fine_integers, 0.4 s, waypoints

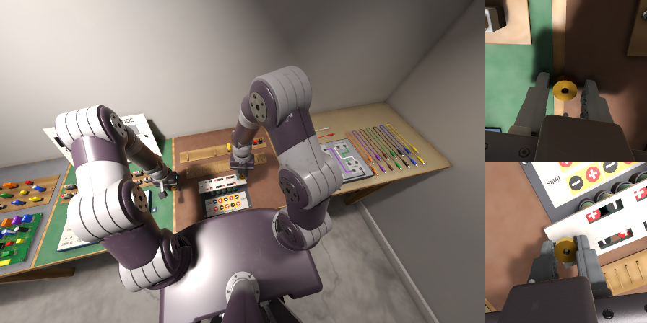R 324 -83 100, -15 3 -99, 26 97 -1, 24. L 375 243 16, 0 0 -100, -14 -99 0, 37. Base. Camera 8 -14 749, 51 -11 -85, -22 -98 0
32436,-8284,10039,-3924,-29583,-215,2426,37467,24274,1593,31287,-2249,7,3705,0,0,0

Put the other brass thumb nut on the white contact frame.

32423,-8300,9968,-3924,-29573,-203,3726,37465,24243,1591,31288,-2251,4,1805,-6,-24,-2
